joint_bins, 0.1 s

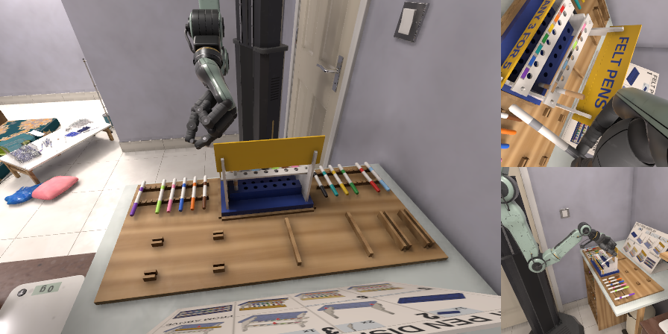R joints -66 1 122 -1 -74 -77, 332 464 218, 76 21 -62, -46 84 -28, 0, tips 20 43 148, 22 68 150, 8 53 78, -13 50 69. Torso joints 788. Base. Camera 453 913 489, -39 -68 -62, -86 51 -1

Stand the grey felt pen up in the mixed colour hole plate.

115 123 128 106 142 143 1 128 128 128 128 128 128 128 128 128 128 128 128 128 128 128 128
